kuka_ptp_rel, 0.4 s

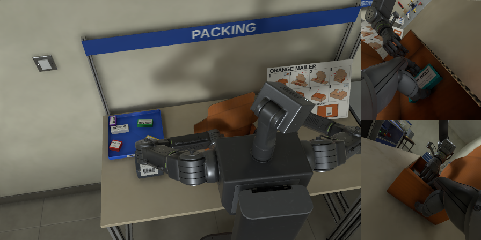R joints 42 53 -66 94 117 -62 -86, 407 -149 32, -7 28 -96, -22 93 29, 9, tips 13 31 101, 18 51 103, 3 53 102, -10 57 101, -23 60 92. L joints 51 38 -90 118 44 -47 12, 355 -4 16, 1 0 -100, -29 96 -1, 39, tips 13 -14 104, 17 -66 105, 3 -66 105, -10 -65 102, -23 -64 91. Torso joints 766. Base. Camera -503 255 1327, 65 -2 -76, -9 -99 -5

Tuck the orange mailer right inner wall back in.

R: PTP_REL {A1 -1.00, A2 -0.39, A3 1.12, A4 -2.47, A5 2.55, A6 -1.48, A7 -3.15}
R: GRIP(0.0)
R: SET_thumb({thumb_x -0.7, thumb_y -3.6, thumb_z 3.5})
R: SET_index({index_x -0.2, index_y 1.0, index_z 1.2})
R: SET_middle({middle_x 0.0, middle_y 1.0, middle_z 0.7})
R: SET_ring({ring_x 0.0, ring_y -2.6, ring_z 0.0})
R: SET_little({little_x -0.1, little_y -0.4, little_z 0.0})
L: PTP_REL {A1 0.05, A2 -0.15, A3 -0.01, A4 -0.21, A5 0.13, A6 0.00, A7 -0.07}
L: GRIP(23.9)
L: SET_thumb({thumb_x -0.1, thumb_y 0.4, thumb_z 1.0})
